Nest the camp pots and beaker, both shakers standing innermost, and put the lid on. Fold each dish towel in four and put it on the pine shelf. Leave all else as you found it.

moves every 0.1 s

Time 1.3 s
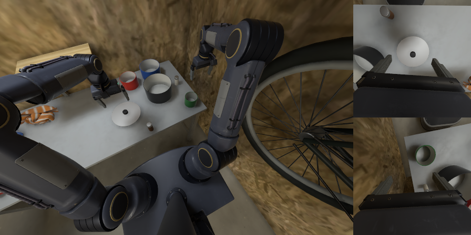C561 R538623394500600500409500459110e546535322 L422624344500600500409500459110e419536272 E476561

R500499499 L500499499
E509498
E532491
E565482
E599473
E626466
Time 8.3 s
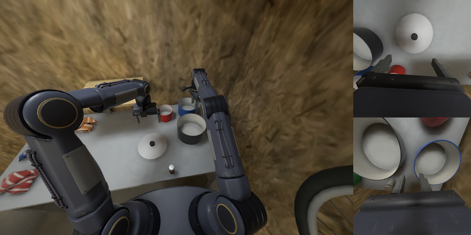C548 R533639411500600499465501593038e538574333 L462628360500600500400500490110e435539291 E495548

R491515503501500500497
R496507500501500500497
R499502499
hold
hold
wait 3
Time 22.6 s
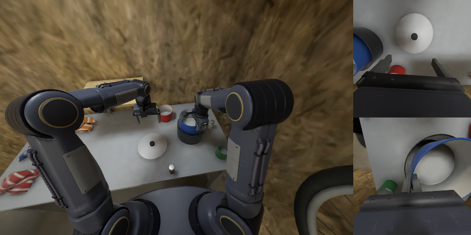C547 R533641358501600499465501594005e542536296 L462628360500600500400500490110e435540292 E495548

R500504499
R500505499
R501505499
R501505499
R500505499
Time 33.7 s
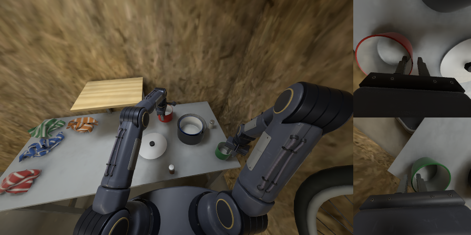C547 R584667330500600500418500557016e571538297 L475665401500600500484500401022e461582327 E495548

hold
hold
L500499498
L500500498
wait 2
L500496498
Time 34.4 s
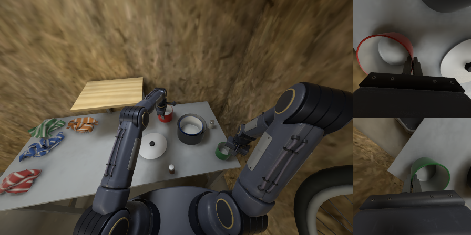C547 R583667330499600500417499556004e572538296 L476665401500600501484501401005e461582327 E495548

L500491498
L501482498
L501474498
L502466497
L502465497500501500500
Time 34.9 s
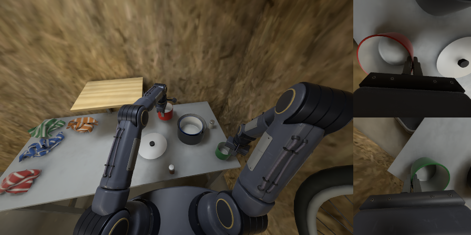C547 R583667330499600500417499556004e572538296 L476655400500600500484500401005e461578325 E495548

L502464498
L502464497
L502463497
L503465497
L505468495
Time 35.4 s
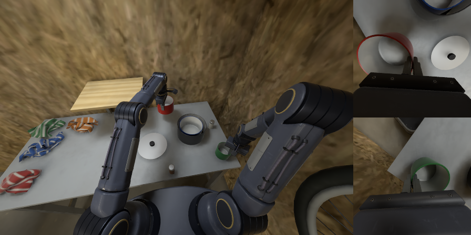C547 R583667330499600500417499556004e572538296 L478637399500600499483499401005e461572323 E495548

L509474491500500500500
L515483486
L520490482
L524496479
L526497477
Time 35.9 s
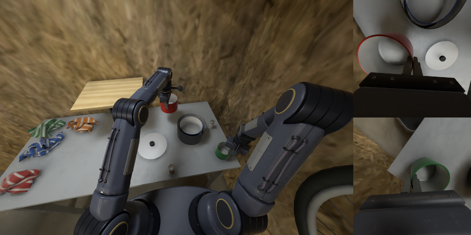C547 R583667330499600500417499556004e572538296 L486630392500600499483499401005e465564317 E495548

L527498477
L527498477
L527499477
L526499477
L527498477
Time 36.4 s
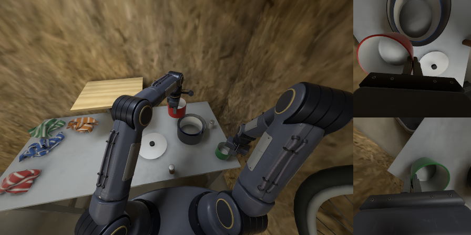C547 R583667330499600500417499556004e572538296 L499630382500600499483499401005e470557310 E495548

L527498477
L527499477
L527499477
L526498478
L525498477
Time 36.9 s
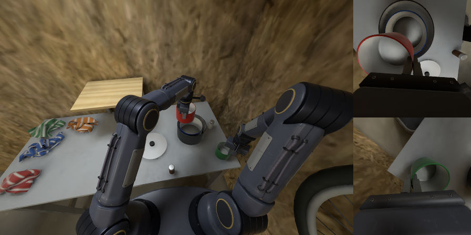C547 R583667330499600500417499556004e572538296 L515630370500600499483499401005e476553304 E495548

L523501479
L519504483
L512505489
L505504494
L501502497
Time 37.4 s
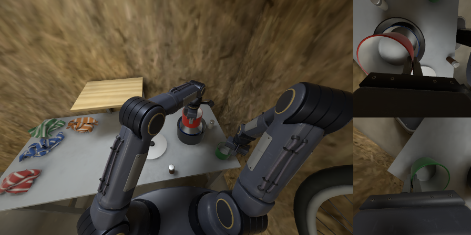C547 R583667330499600500417499556004e572538297 L523632363500600499483499401005e480552301 E495548

hold
hold
hold
L499500500
L499502500
L499504499
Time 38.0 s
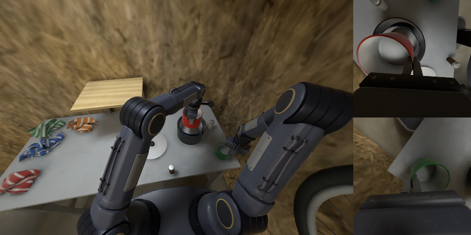C547 R583667330499600500417499556004e572538297 L523633363500600499483499401005e480552302 E495548

L499505499
L499505499
L499505499
L499505498
L499505499
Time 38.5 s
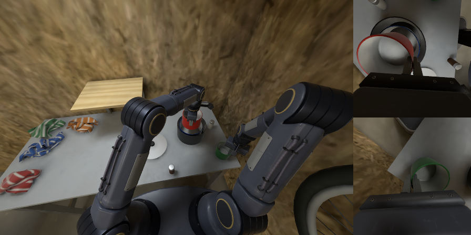C547 R583667330499600500417499556004e572538296 L523636363500600499483499401005e481553302 E495548

L499505499
L500505499
L500505499
L499505499
L499505499
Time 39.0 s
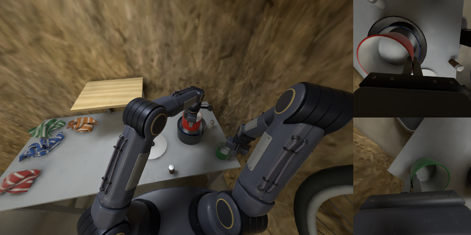C547 R583667330499600500417499556004e572538296 L523639363500600499483499401005e481554303 E495548

L499504499
L499504499
L499505499
L499505499
L500505499
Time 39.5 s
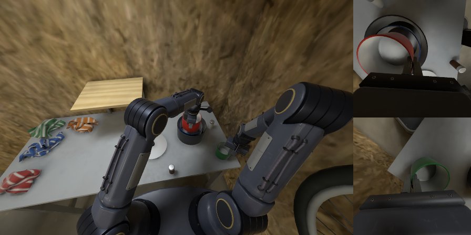C547 R583667330499600500417499556004e572538296 L523642363500600499483499401005e482555303 E495548

L500505499
L499505499
L499505499
L499505499
L499505499
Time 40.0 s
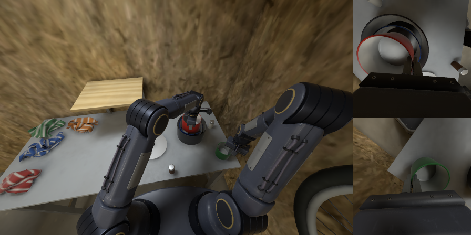C547 R583667330499600500417499556004e572538296 L523646363500600499483499401005e482556304 E495548

L499504499
L499504499
L499505499
L499505499501499500500
L499505499
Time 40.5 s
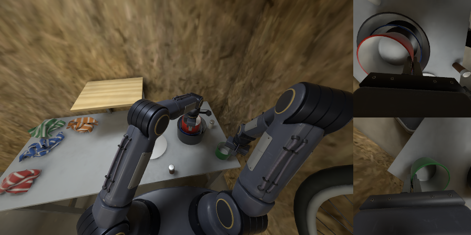C547 R583667330499600500417499556004e572538296 L523648363500600499483499401005e483557305 E495548

L500504499
L500505499
L500505499
L499505499e498504505
L499504500
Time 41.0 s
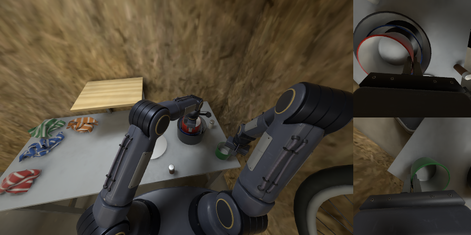C547 R583667330499600500417499556004e572538296 L523652363500600500484499401005e483558306 E495548

L499504500
L500504499
L500505498
L499505499
L499505499
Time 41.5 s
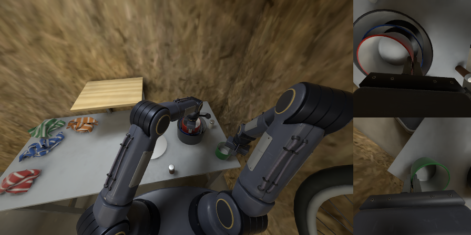C547 R583667330499600500417499556004e572538296 L524654363500600500484500401005e483559307 E495548

L499505499
L499505499
L499505499
L499505499
L499505499
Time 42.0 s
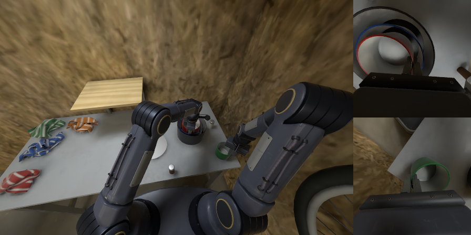C547 R583667330499600500417499556004e572538296 L523658363500600500484500401005e484560307 E495548

L499505499
L500504499
L500504499
L500505500
L499505499
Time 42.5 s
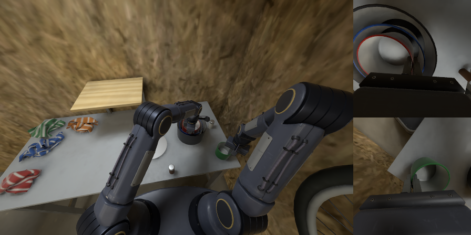C547 R583667330499600500417499556004e572538296 L524661363500600500484500401005e484562308 E495548

L499505499
L499504499
L499505499
L499506499
R499499499500500500500 L499498499500500500500
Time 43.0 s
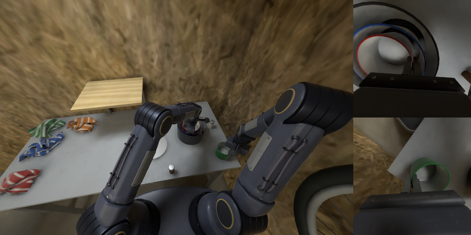C547 R583667330499600500418499557004e572538297 L524663364500600502484502401005e485562309 E495548

hold
L499498499499500500500
hold
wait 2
L499499498499500500510
L499499498499500500508
